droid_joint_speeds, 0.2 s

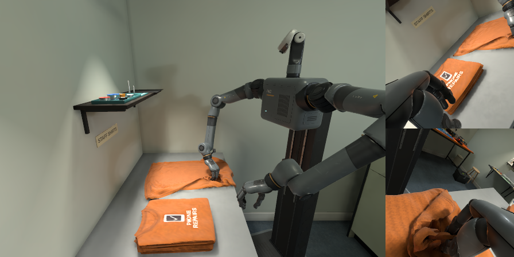R joints 55 54 -127 76 0 32 29, 373 -235 20, 0 1 -100, -25 97 1, 0, tips 16 36 124, 24 51 125, 6 52 125, -13 48 121. L joints 40 92 -89 113 -68 -1 141, 419 252 203, 7 -6 -100, -80 59 -9, 28, tips 17 -24 124, 26 -69 125, 6 -69 125, -15 -69 121. Torso joints 870. Base. Camera 808 785 722, -26 -92 -29, -96 27 -2

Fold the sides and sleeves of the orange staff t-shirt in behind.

[0.09, 0.09, -0.02, 0.13, -0.04, 0.02, 0.05, 1.00, 0.000, 0.000, 0.000, 0.000, 0.000, 0.000, 0.000, 0.000, 0.000, 0.000, 0.000, 0.000, -0.02, 0.01, 0.01, 0.01, 0.00, 0.00, 0.00, 0.71, 0.000, 0.000, 0.000, 0.000, 0.000, 0.000, 0.000, 0.000, 0.000, 0.000, 0.000, 0.000, 0.000, 0.000, 0.000, 0.00]
